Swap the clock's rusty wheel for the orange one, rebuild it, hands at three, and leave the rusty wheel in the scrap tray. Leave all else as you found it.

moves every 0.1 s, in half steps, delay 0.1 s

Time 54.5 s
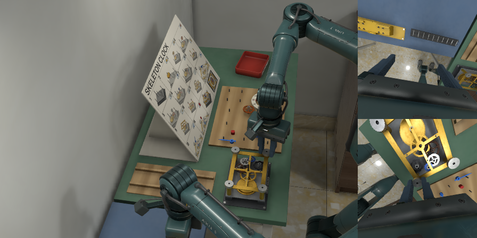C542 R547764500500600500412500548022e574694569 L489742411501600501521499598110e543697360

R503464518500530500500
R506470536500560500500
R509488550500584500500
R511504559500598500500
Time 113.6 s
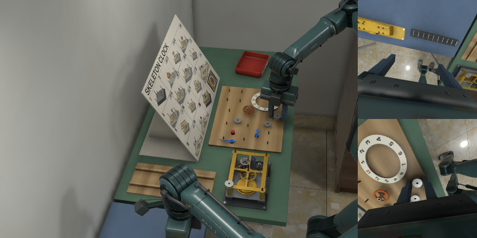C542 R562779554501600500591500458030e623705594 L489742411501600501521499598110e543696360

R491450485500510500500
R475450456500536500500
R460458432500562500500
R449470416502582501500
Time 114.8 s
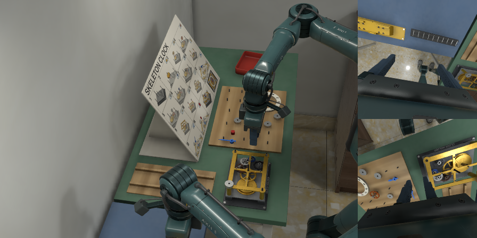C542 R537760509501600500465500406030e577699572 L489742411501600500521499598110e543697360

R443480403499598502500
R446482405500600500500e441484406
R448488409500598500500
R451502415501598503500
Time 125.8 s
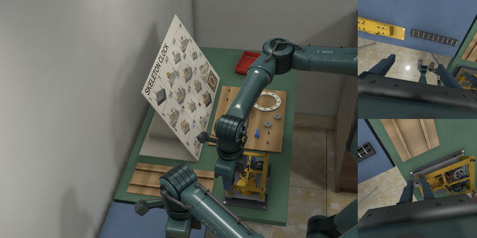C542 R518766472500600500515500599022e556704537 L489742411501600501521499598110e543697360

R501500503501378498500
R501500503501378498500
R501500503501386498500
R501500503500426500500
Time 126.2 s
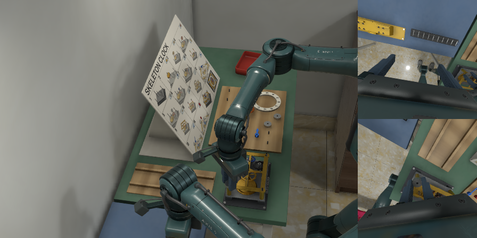C542 R518766472500600500434500575022e556704538 L489742411501600501521499598110e543697360

hold
R501500503501496498500
hold
hold
R501500503500532500510
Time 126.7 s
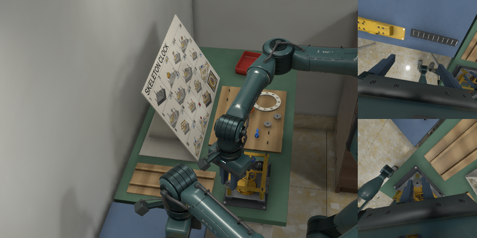C542 R518766472500600500425500566022e556704538 L489742411501600501521499598110e543697360

R501500503500566500507
R500500500500596500500e498492496
R499500497500612500500
R499500497500620500500
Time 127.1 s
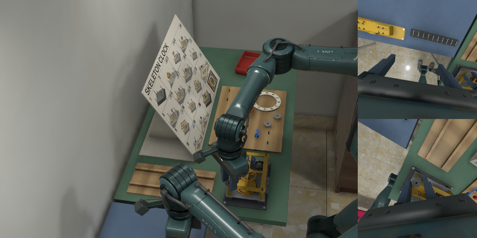C542 R518766473500600500468500595029e556703538 L489742411501600501521499598110e543697360

R500500500500622500500
R502500501500622500500
R500500500500622500500
R500500500500622500500
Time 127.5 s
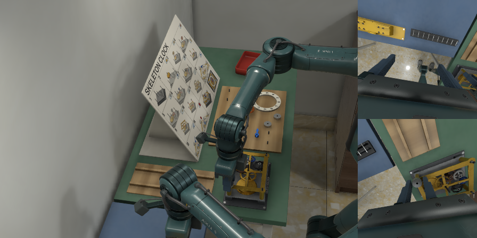C542 R518766473500600500554500584029e556703538 L489742411501600501521499598110e543697360

R500500500500622500500
R500500500502622501500
R500500500502624501500
R500500500500622500500
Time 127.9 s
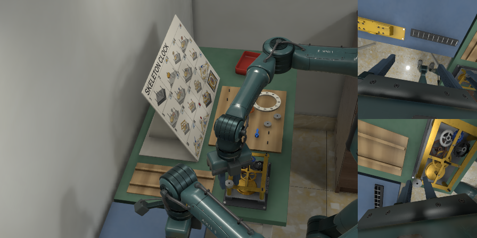C542 R518766473500600500599500510029e556703537 L489742411501600501521499598110e543697360

R500500500500622500500
R500500500500622500500
R500500500502624501500
R500500500502622501500e500492500
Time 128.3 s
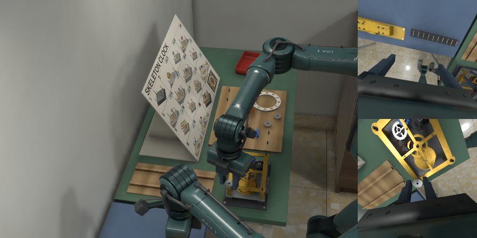C542 R518766472500600500577500437029e556703537 L489742411501600501521499598110e543697360

R500500500500622500500
R500500500499622502500
R500502500500622500500
R500500500502622501500
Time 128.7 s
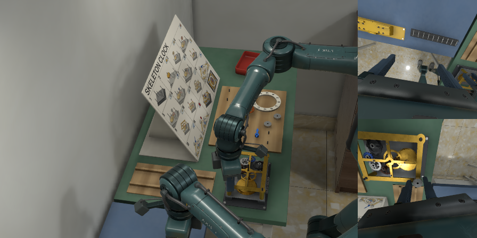C542 R518766473500600500487500401029e556702537 L489742411501600501521499598110e543696360

R500498500502622501500
R500498500500620500500
R500500500500620500500e500492500 Le499500502
R500500500500622500500
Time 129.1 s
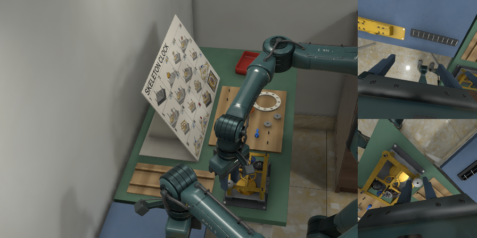C542 R518765473500600500415500448029e556702537 L489742411501600501521499598110e543696360

R500500500502614501500
R500500500500574500500
R500500500500528500500
hold
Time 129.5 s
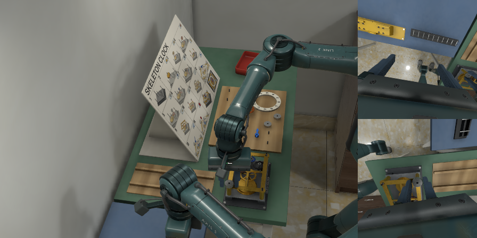C542 R518766473500600500400500509029e556701537 L489742411501600501521499598110e543696360

hold
R500500500500466500471
R500500500500432500500
R500500500500406500500
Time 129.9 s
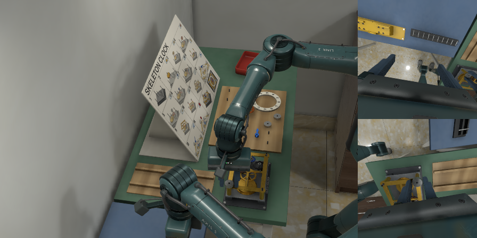C542 R518765473500600500400500503026e556701537 L489742411501600501521499598110e543696360

R500500500500388500500
R500500500498380499500
R502500501499378497500
R502500501500376500500
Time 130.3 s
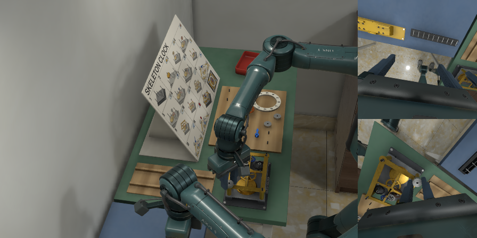C542 R517765473500600500426500433022e556702537 L489742411501600501521499598110e543696360

R502500501500378500500
R502500501501380498500
R502500501501378498500
R503500502501376498500
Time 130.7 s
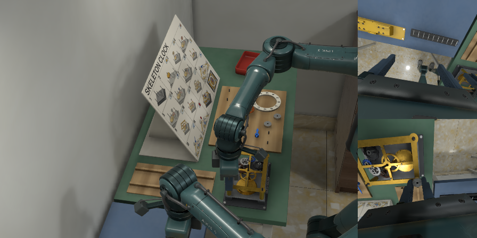C542 R517765472500600500518500402022e556703537 L489742411501600501521499598110e543696360

R503500502501376498500
R502500504501378498500
R502500504501378498500
R502500504501380498500
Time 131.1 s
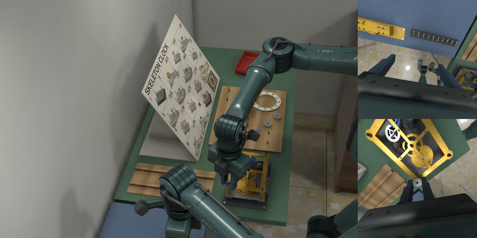C542 R517765472500600500588500453022e556703537 L489742411501600501521499598110e543696360

R502500504501378498500
R501500503501378498500
R500500504501378498500
R500500504501378498500
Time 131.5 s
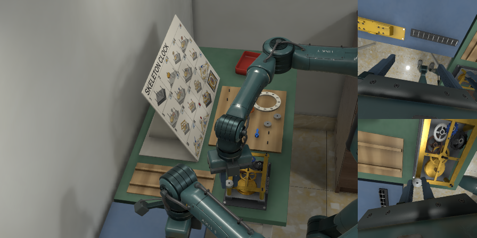C542 R518765472499600500596501529022e556703537 L489742411501600501521499598110e543696360

R500500504501378498500
R500500504501378498500
R498500503501378498500
R498500503501378498500
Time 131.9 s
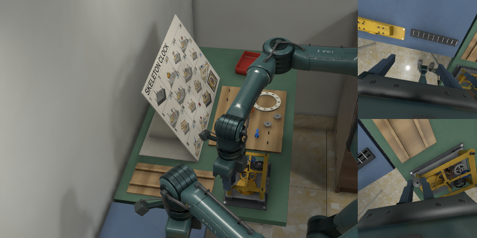C542 R518765472500600499526501597022e556704538 L489742411501600501521499598110e543696360

R499500502500378500500
R499500502500378500500
R499500502500386500500
R499500502500428500500
